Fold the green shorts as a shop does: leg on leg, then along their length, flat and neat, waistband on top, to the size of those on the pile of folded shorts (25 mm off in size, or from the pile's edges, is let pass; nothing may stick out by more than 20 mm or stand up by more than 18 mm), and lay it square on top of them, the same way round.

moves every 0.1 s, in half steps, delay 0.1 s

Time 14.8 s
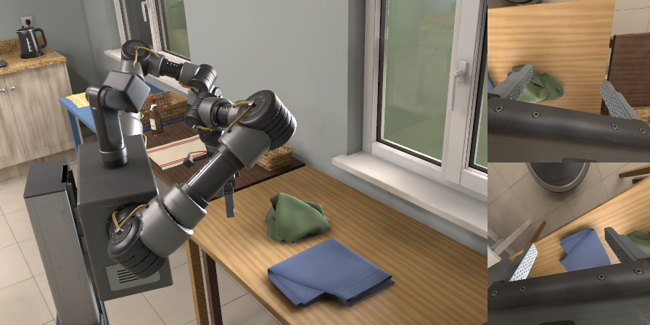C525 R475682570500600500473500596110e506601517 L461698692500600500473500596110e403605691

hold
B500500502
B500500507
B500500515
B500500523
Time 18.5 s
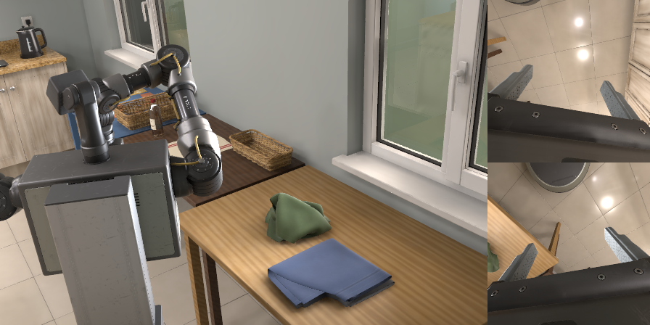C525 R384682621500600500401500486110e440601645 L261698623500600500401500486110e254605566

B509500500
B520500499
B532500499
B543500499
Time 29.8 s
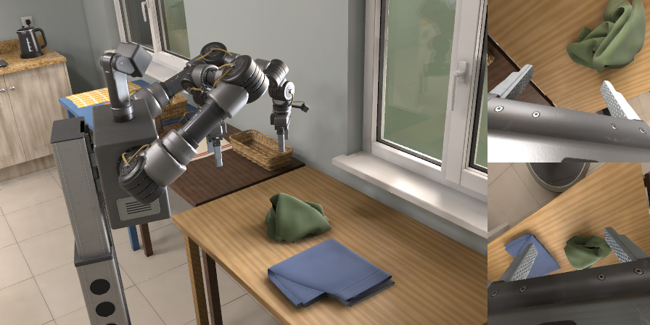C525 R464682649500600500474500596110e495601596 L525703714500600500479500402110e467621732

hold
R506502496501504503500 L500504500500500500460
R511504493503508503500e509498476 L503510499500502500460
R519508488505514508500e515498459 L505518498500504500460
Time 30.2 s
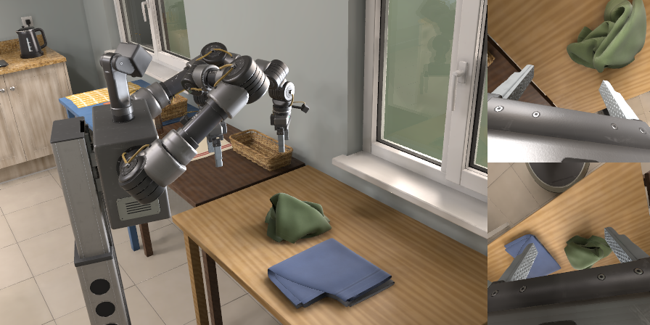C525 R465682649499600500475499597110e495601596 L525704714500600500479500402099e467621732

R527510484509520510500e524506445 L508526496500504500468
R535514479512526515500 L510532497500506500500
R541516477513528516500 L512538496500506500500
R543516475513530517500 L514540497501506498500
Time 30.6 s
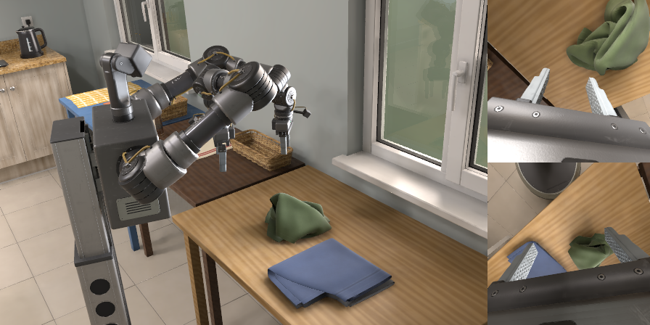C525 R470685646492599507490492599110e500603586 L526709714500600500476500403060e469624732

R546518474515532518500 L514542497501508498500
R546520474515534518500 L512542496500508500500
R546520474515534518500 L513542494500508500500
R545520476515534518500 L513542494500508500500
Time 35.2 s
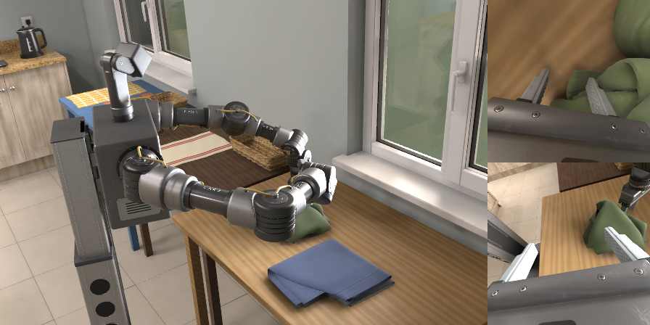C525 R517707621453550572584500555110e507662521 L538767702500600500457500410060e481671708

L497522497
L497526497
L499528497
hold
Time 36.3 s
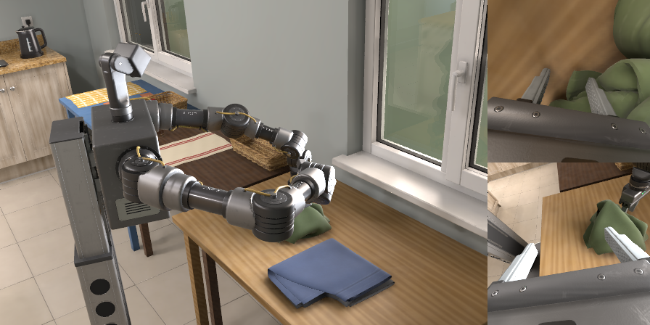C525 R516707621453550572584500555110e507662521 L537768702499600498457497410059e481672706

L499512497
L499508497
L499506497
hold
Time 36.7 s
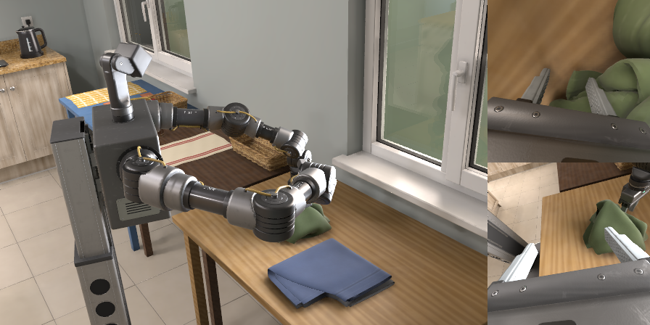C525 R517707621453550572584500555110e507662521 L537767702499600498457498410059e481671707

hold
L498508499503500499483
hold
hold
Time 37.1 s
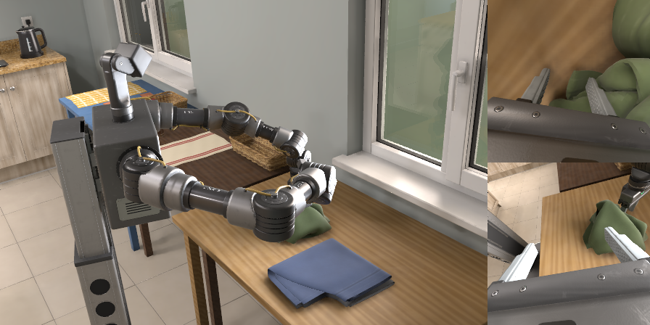C525 R517707621453550572584500555110e507662521 L537767702500600499457499410056e481671708

hold
hold
hold
hold
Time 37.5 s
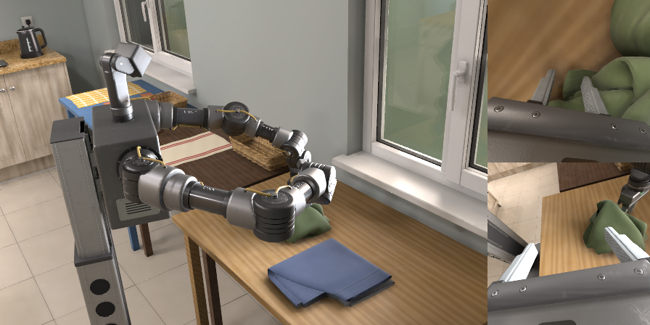C525 R517707621453550572584500555110e507662521 L537767701500600499457499410043e481671708

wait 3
L501508504501500498481
hold
hold
L501508504502500501500
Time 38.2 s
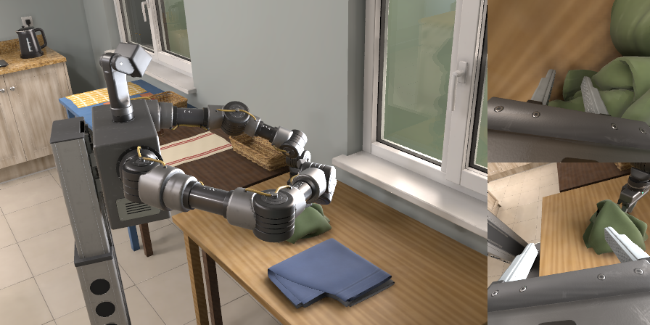C525 R517707621453550572584500555110e507662521 L537767702500600498457499410037e481671708

hold
hold
hold
hold
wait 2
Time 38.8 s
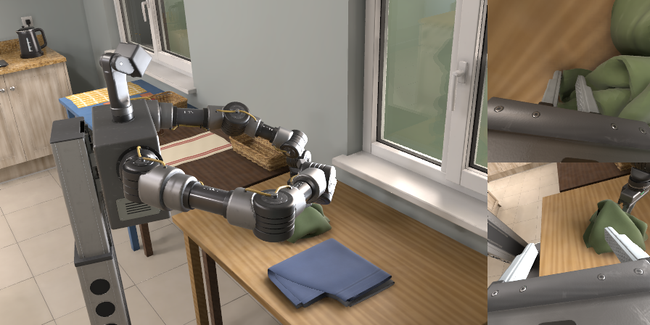C525 R517707621453550572584500555110e507662521 L537767702500600499457499410025e481671708

hold
L501508503503500499490
L501508503503500499490
L501508503503500499490
L501508504500500500492
L501508504500500500493
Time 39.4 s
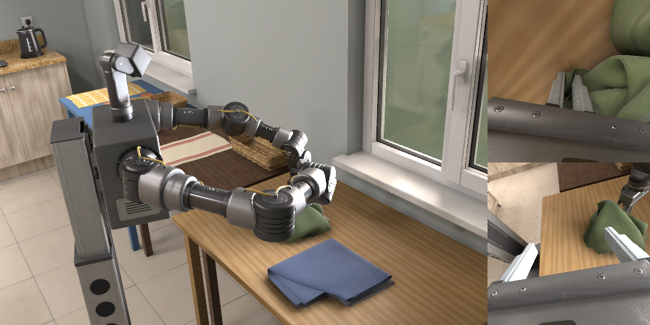C525 R517707621453550572584500555110e507662521 L537767702500600499457499410014e481671707

hold
hold
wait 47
L499500504
L499488504
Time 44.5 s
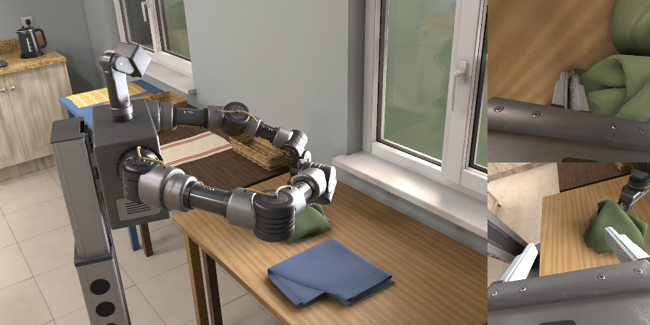C525 R517707621453550572584500555110e507662521 L537767702500600499457499410006e481671707

L499474504
L499460502
L499446502
L497438501
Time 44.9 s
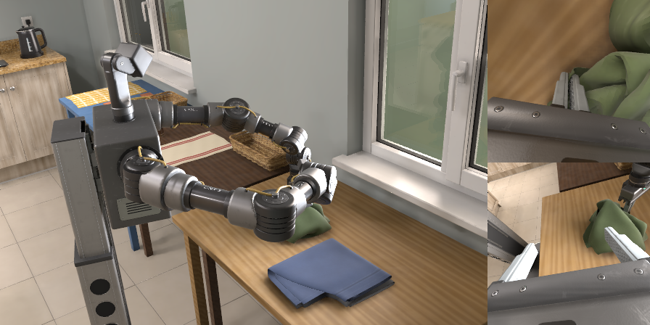C525 R517707621453550572584500555110e507662521 L537762702500600499457499410005e481665712

L497432501501496498500
L496428501501492496500
L494424504500484494495
L493418506501476492500
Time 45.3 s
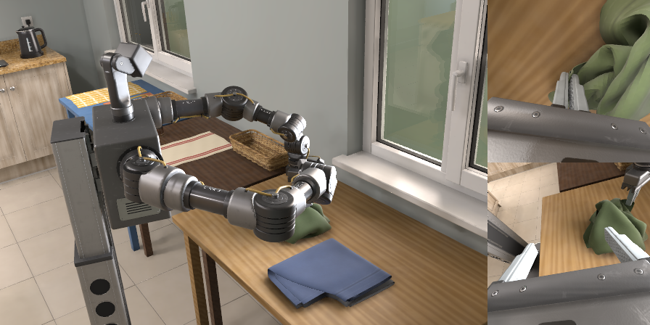C525 R517707621453550572584500555110e507662521 L536749702502600500460501408004e479654719

L491418507500470489500
L491414507500466487500
L490414511500466487500
L487414512500466487500e474434535
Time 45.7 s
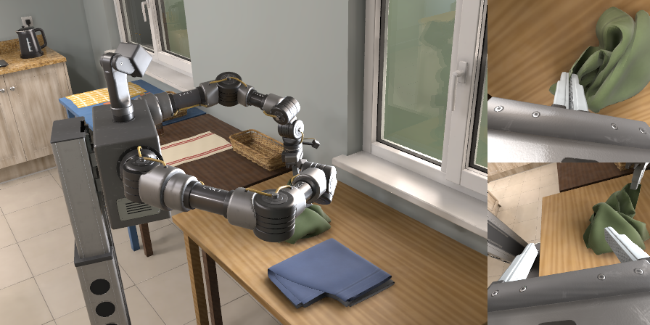C525 R517707621453550572584500555110e507662521 L535732704510599501480503402003e475644729

L484416513500464487500e471432534
L483416513500464487500e472428524
L483418513500464487500e472432519
L484420513500466487500e470428512
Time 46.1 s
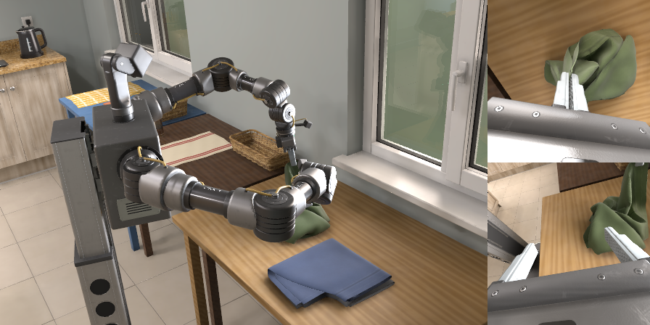C525 R517707621453550572584500555110e507662521 L532716706518598505504504400003e469630735

L484420513498466487500e468430512
L485420512497466486500e467440514
L484422509495466483500e464446517
L486422510494468483500e460444517
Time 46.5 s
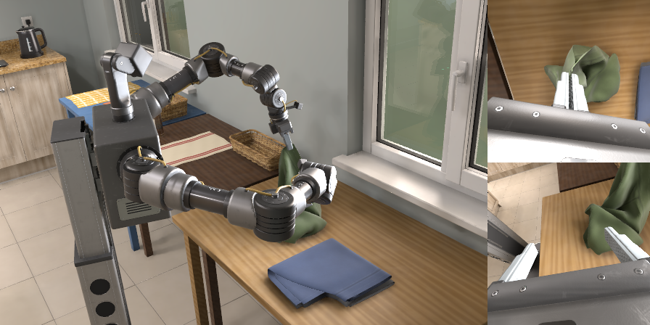C525 R517707621453550572584500555110e507662521 L529702708525596509524502403003e464620737

L486422510492470482500e458446516
L486422510490470481500e456454520
L485422507490468479500e458456516
L484424509492468480500e455448507
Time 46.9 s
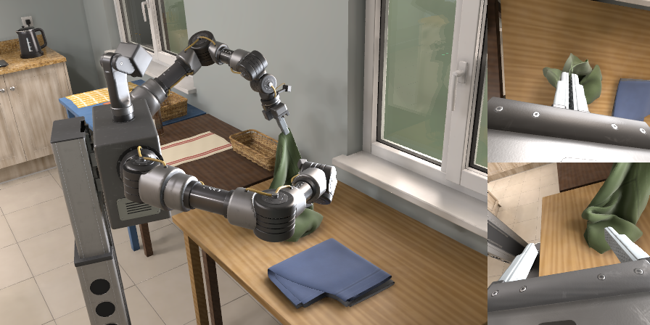C525 R517707621453550572584500555110e507662521 L526685710536593510547491412003e454608741

L484426509492470480500e456448505
R498500499 L484426509490470481500e457458506
L484426509490468481500e460460505
L486428510490468481500e458452493
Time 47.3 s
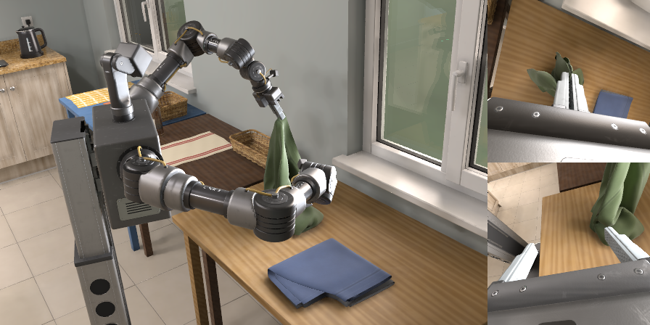C525 R517707621453550572584500555110e507662521 L524673712545588513560481422003e447601742

L486430510492468480500e457452490
L484432509492470480500e460460492
L482434508492470480500e462460488
L485434507490470479500e459456483
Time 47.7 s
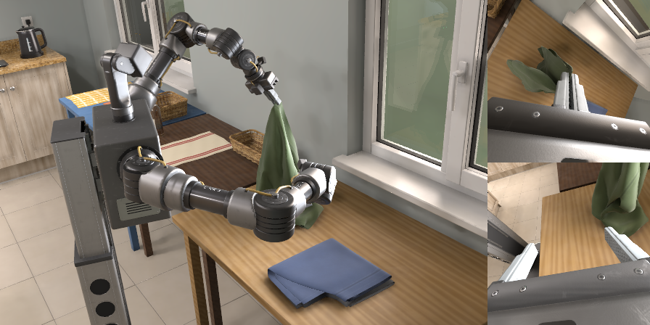C525 R517707621453550572584500555110e507662521 L521659714553583518572468438003e439593741

L485436507490470481500e462460482
L485436505488470481500e466470488
L485440505484472479500e467478498
L486442503483476477500
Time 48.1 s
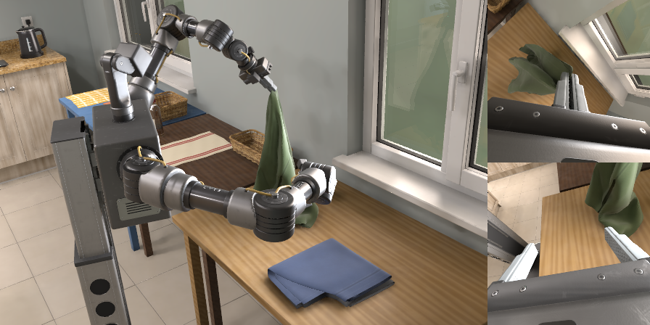C525 R517707621453550572584500555110e507662521 L518647715559577524577454456003e432586739

L486442503481478476500
L486442503479478475500
L486442503479476477500
L486444503479476477500
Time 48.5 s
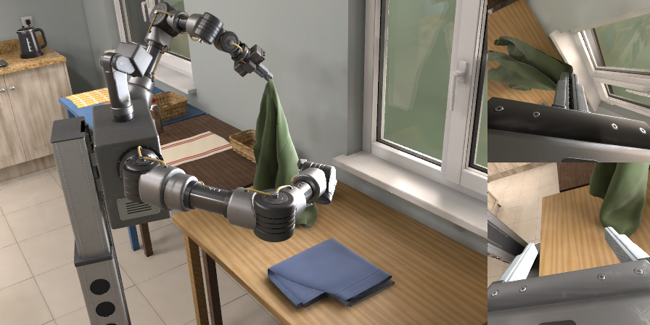C525 R517707621453550572584500555110e507662521 L515634716568569525574436478003e424583741

L489446502480478478500
L489448502481478476500
L488448504481478476500e470486495
L486450503480478478500e464478489
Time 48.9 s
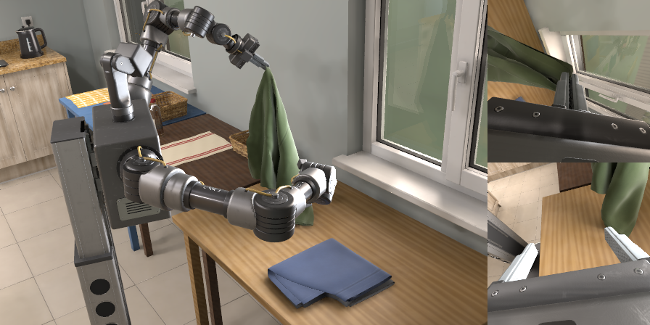C525 R517707621453550572584500555110e507662521 L513625716573563526566425496003e420581741

L487454502482480479500e461476484
L487456500482480479500e468478484
L489460500483482481500
L490464503485484484500
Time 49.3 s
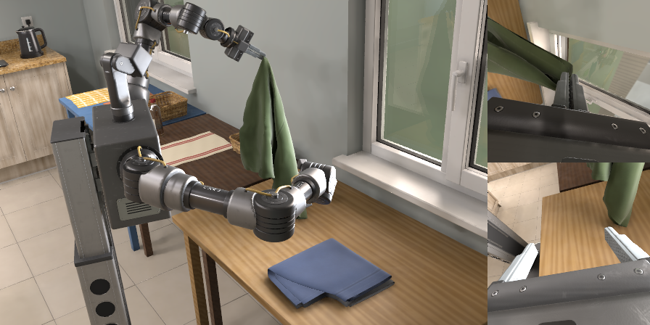C525 R517707621453550572584500555110e507662521 L510615717578555530552416517003e412576738

L492468504487486484500
L491472501487486484500
L492476499490488488500
L494480500491490488500
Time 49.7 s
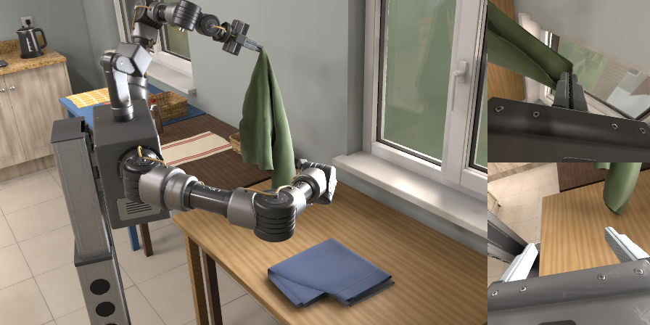C525 R517707621453550572584500555110e507662521 L509610718580550532543414528003e411576738

L496484501495492492500
L496488501496494494500
L497494501497496497500
hold
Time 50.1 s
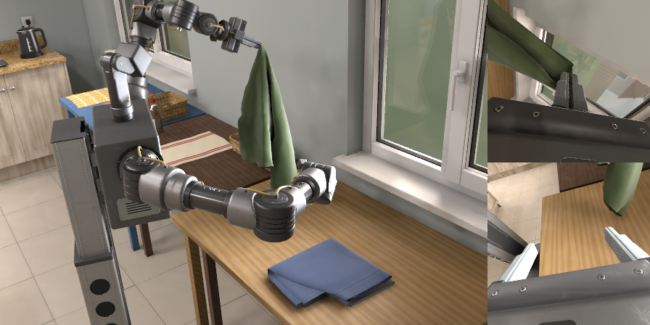C525 R517707621453550572584500555110e507662521 L508607718581547535536413534003e410575736

L500498500
hold
hold
hold
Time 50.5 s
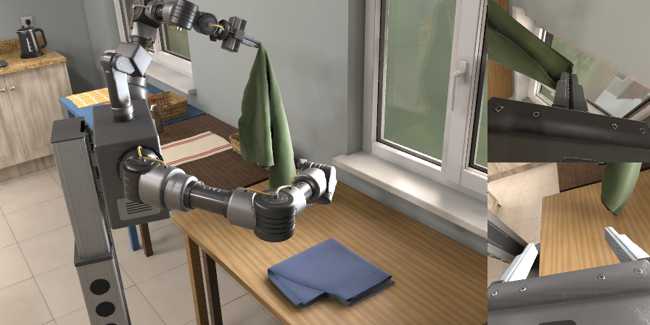C525 R517707621453550572584500555110e507662521 L508607718581547535535413535003e410575736

hold
hold
hold
hold
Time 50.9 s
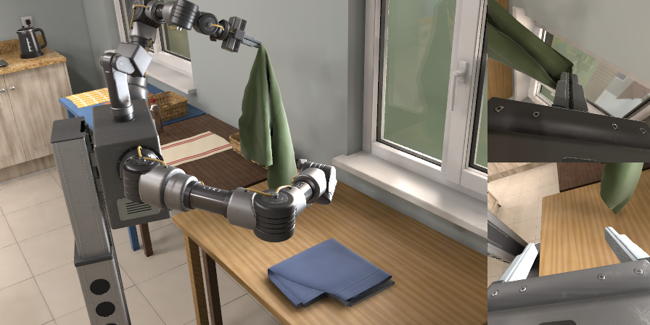C525 R517707621453550572584500555110e507662521 L508607718581547535536413535003e410575736

hold
hold
L498498499
hold
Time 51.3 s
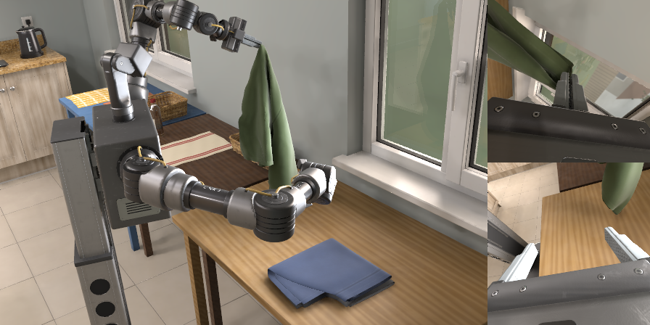C525 R517707621453550572584500555110e507662521 L508607718581547535536413535003e410575736

hold
hold
hold
hold
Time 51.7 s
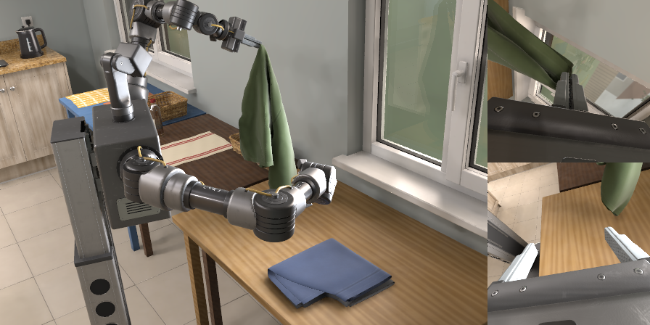C525 R517707621453550572584500555110e507662521 L508607718581547535536413535003e410575736

hold
hold
hold
hold
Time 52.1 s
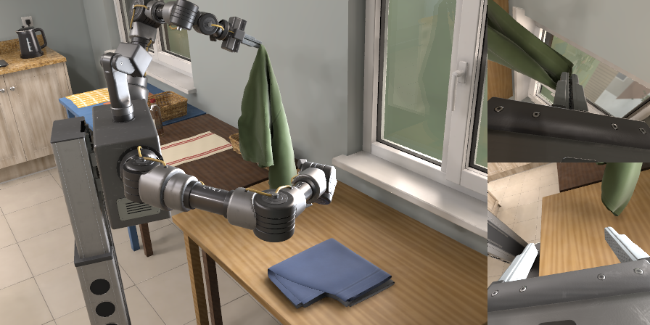C525 R517707621453550572584500555110e507662521 L508607718581547535536413535003e410575736

hold
hold
hold
hold
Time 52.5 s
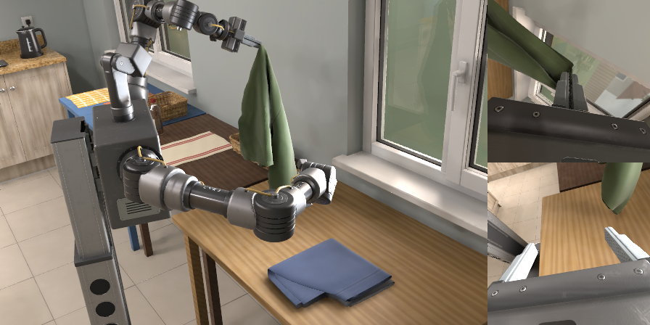C525 R517707621453550572584500555110e507662521 L508607718581547535536413535003e410575736

hold
hold
R491500507504504501460
R481498517506508502500
R468498529509514503500
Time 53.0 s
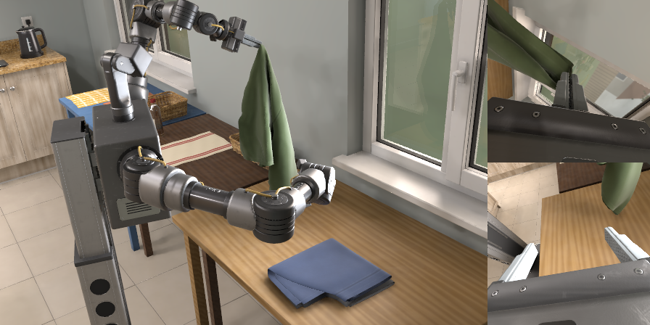C525 R516707622453549574584500554110e507663520 L508607718581547535536413535003e410575736

R458496538513520505500
R451496546517524506500
R447494551519528507500
R448492555521530508500
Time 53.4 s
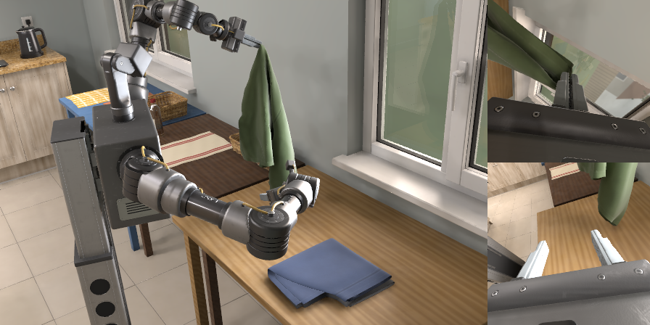C525 R508707630462541583591498542070e503670516 L508607718581547535536413535003e410575736

R449492558523530508500
R455494558523530508500
R459494560521530508500
R463494559519530505500e492556523
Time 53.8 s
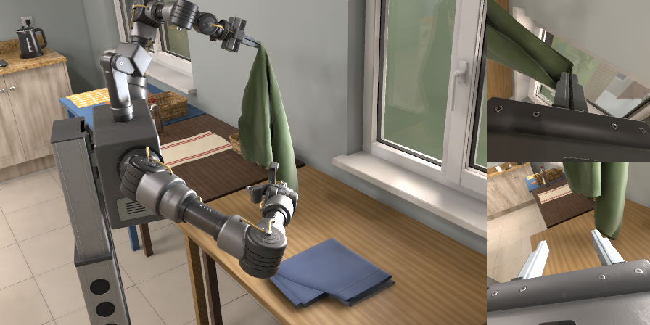C525 R498705643481526595598499520070e498685515 L508607718581547535536413535003e410575736

R467494560518530502500e493562531
R472496560517532500500
R472496560517532500500
R474496559515532499500
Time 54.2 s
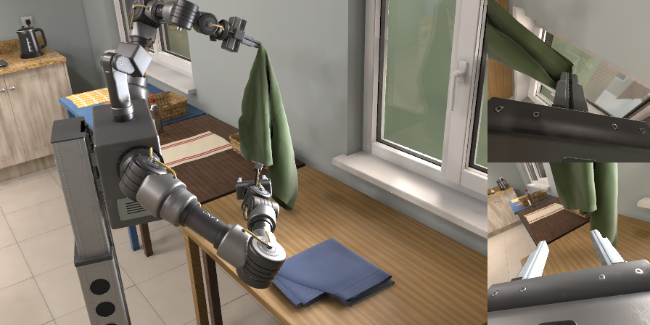C525 R492704654501514599600499500070e496698522 L508607718581547535536413535003e410574736

R474496559516532497500
R476496559516532497500
R479496558516532497500
R482496555513530498500
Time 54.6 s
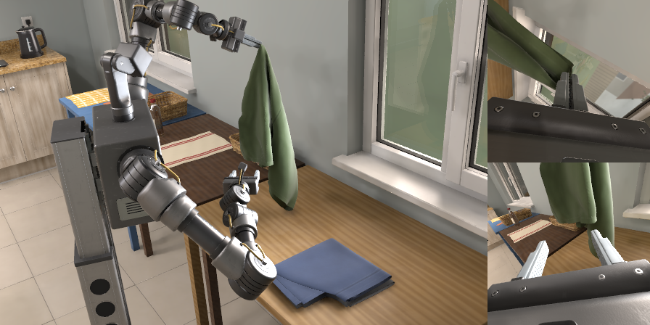C525 R487704666521504598598499479070e487719538 L508607718581547535536413535003e410574736

R487496548513528498500
R491498537509522499500
R492500527507516498500
R497498514
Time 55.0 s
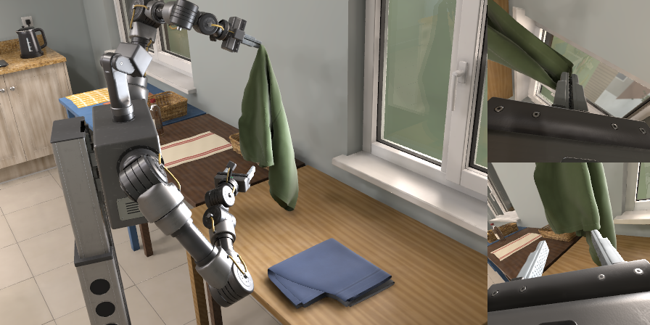C525 R485703674536498593593500464070e472735552 L508607718581547535535413535003e410574736

R500500506503504499500
hold
hold
hold
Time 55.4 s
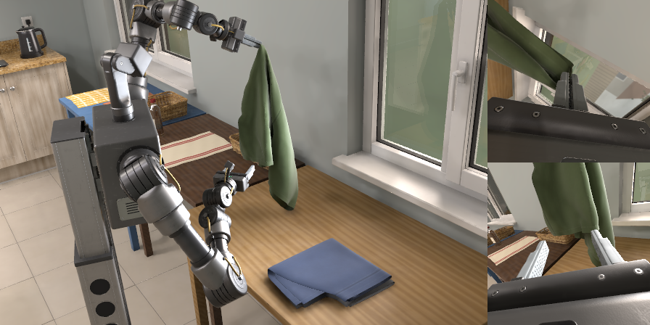C525 R485703675537496593593500463070e470737554 L508607718581547535536413535003e410574736

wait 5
R498500499e503494497 L498500499
Re499488496 Le499490502
Re496484492 Le501486503
Re490482492 Le503482503
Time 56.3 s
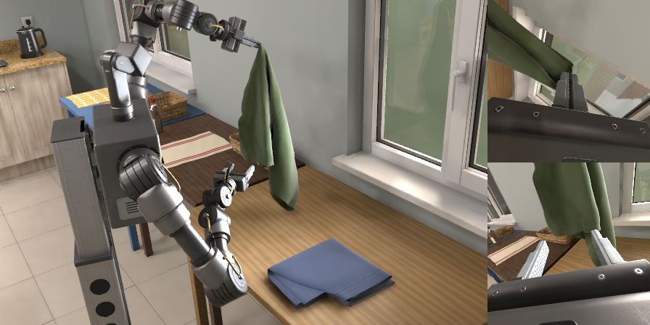C525 R485703675537496593593500463070e470735553 L508607718581547535535413535003e410573736

R501502498e489480490 Le507480505
Re487476489 Le509476505
Re487472489 Le509474505
Re486470491 Le511470506
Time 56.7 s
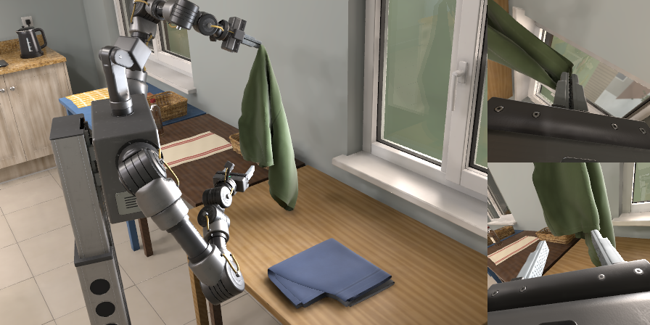C525 R485703674537496593593500463070e468730551 L508607718581547535535413535003e412568737

Re484466490 Le512468507
Re484462490 Le515464506
Re484460490 Le518462504
Re484458490 Le518462504
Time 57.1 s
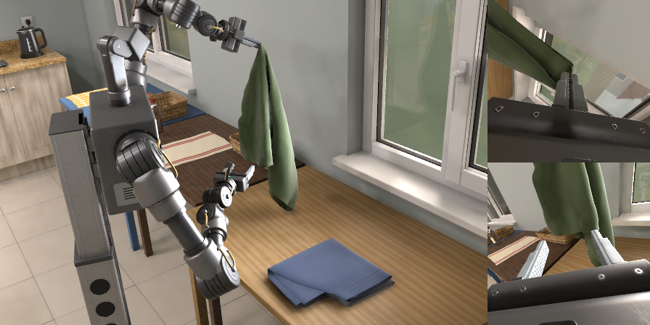C525 R485703674537496593593500463070e466725549 L508607718581547535535413535003e414564738

Re486460493 Le520462503
Re486460493 L500500500e521462501
Re487460495 Le521462501
Re487460495 Le522462499
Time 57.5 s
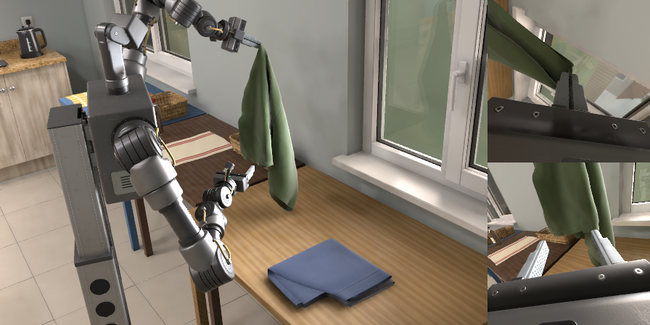C525 R485703674537496593593500463070e462715547 L508607718581547535535413535003e418554739

Re488460498 Le523464500
Re488460498 Le524464498
Re489460500 Le525464496
Re489460500 Le527464495
